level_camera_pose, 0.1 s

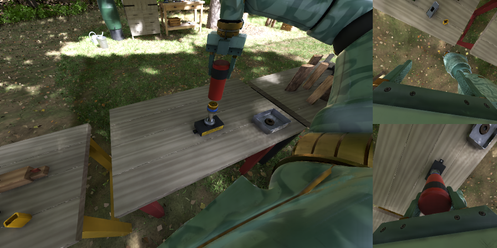R 123 222 445, 0 100 0, 92 -1 -39, 58. L -535 86 -151, 0 100 0, 83 0 56, 110. Base. Head -34 49. Camera 532, 0 75 66, 100 0 0
R531555361500600500592499461058 L366521212500600500583500556110 B500500500 E500500

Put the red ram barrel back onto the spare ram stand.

R531559360501600500599499487046
